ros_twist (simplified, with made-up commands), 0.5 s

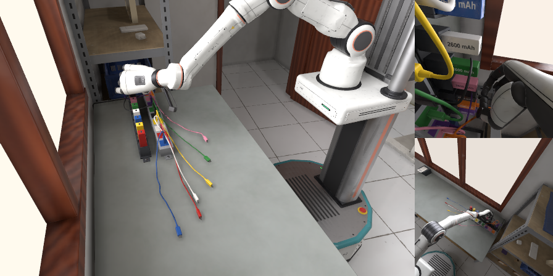R 859 -270 118, 10 -88 -47, 99 4 14, 0, tips 24 54 153, 29 77 157, 10 65 88, -14 61 79, -32 60 72. Base. Camera 882 820 651, -25 -76 -61, -95 31 0

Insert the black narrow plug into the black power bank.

twist: {linear: {x: 0.000, y: 0.000, z: 0.000}, angular: {x: 0.00, y: 0.00, z: 0.00}}
gripper: {position: 0.000}
thumb: {thumb_x: -0.001, thumb_y: 0.002, thumb_z: 0.000}
index: {index_x: 0.001, index_y: -0.002, index_z: -0.002}
middle: {middle_x: 0.000, middle_y: 0.000, middle_z: 0.000}
ring: {ring_x: 0.000, ring_y: 0.000, ring_z: 0.000}
little: {little_x: 0.000, little_y: 0.000, little_z: 0.000}
cmd_vel: {linear: {x: 0.000, y: 0.000}, angular: {z: 0.000}}
